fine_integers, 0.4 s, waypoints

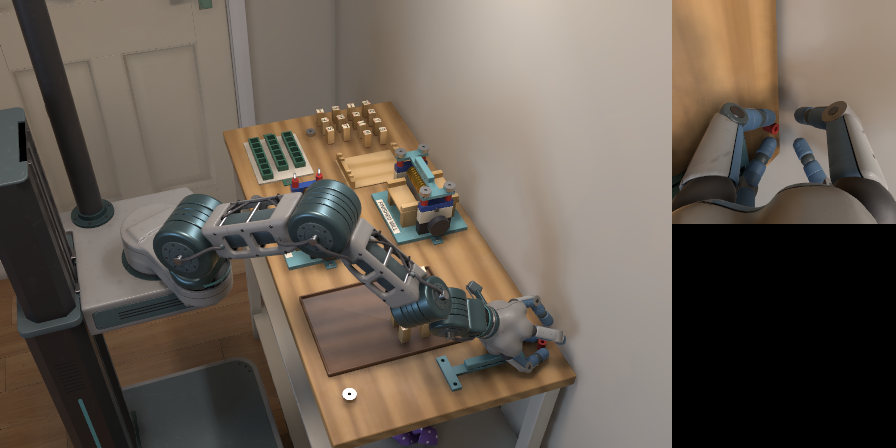R 713 -403 33, 82 -2 -57, 38 -72 58, 42, tips 0 -29 158, 32 0 158, 0 32 158, -28 0 157. Base. Camera 52 -1113 1141, 24 70 -68, 95 -32 0
71266,-40311,3318,23215,9244,12049,4172,0,-2851,15779,3219,0,15819,0,3220,15840,-2829,0,15737,0,0,0

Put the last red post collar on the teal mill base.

71390,-40214,3349,22879,9084,12523,4192,0,-2951,15679,3154,0,15905,0,3108,15852,-2879,0,15753,-9,0,-7
